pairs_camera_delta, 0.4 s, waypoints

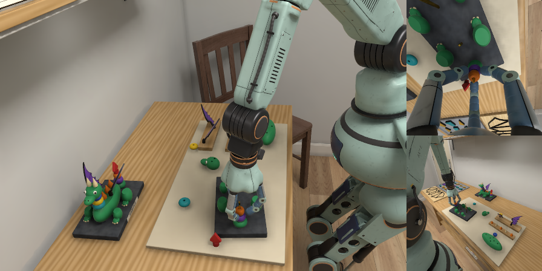R 90 181 827, 1 84 55, 45 48 -75, 27, tips 0 -21 146, 18 11 146, -19 11 147. Base. Camera 684, -8 -84 -54

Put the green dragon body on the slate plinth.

position x=-2 y=-18 z=-12 grip=+2 thumb thumb_x=+0 thumb_y=-1 thumb_z=+0 index index_x=+1 index_y=+0 index_z=+0 middle middle_x=-1 middle_y=+0 middle_z=+0 | base forward=+0 left=+0 turn_left=+0.0
